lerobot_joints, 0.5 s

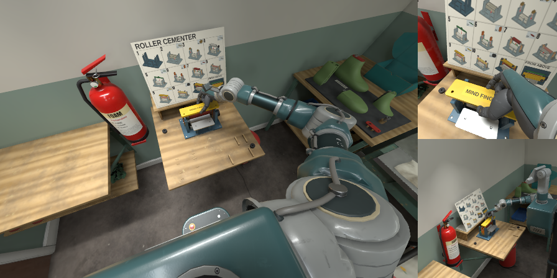R joints 51 54 -63 95 62 -38 49, 610 -145 164, 3 50 -87, 100 1 3, 32, tips 16 13 124, 15 75 125, 6 45 63, -10 42 56, -22 42 50. Torso joints 804. Base. Head -19 59. Camera 118 -26 689, 48 -16 -86, -32 -95 0
{"j1.pos": 50.9, "j2.pos": 53.8, "j3.pos": -63.5, "j4.pos": 95.4, "j5.pos": 62.2, "j6.pos": -38.2, "j7.pos": 49.2, "grip.pos": 33, "thumb_x.pos": 16.5, "thumb_y.pos": 13.3, "thumb_z.pos": 124.2, "index_x.pos": 14.9, "index_y.pos": 75.0, "index_z.pos": 125.2, "middle_x.pos": 6.3, "middle_y.pos": 44.9, "middle_z.pos": 62.8, "ring_x.pos": -10.0, "ring_y.pos": 42.4, "ring_z.pos": 55.9, "little_x.pos": -21.8, "little_y.pos": 41.6, "little_z.pos": 50.4, "t1.pos": 803.9, "forward.pos": 0.0, "left.pos": 0.0, "turn_left.pos": 0.0, "pan.pos": -18.8, "tilt.pos": 59.2}

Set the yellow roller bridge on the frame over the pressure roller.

{"j1.pos": 51.6, "j2.pos": 53.1, "j3.pos": -63.9, "j4.pos": 93.8, "j5.pos": 64.7, "j6.pos": -39.1, "j7.pos": 47.1, "grip.pos": 17, "thumb_x.pos": 17.8, "thumb_y.pos": 28.5, "thumb_z.pos": 122.1, "index_x.pos": 16.5, "index_y.pos": 60.7, "index_z.pos": 122.6, "middle_x.pos": 6.3, "middle_y.pos": 44.4, "middle_z.pos": 63.0, "ring_x.pos": -10.1, "ring_y.pos": 42.6, "ring_z.pos": 55.8, "little_x.pos": -21.4, "little_y.pos": 41.7, "little_z.pos": 50.3, "t1.pos": 803.9, "forward.pos": 0.0, "left.pos": 0.0, "turn_left.pos": 0.0, "pan.pos": -18.8, "tilt.pos": 59.1}
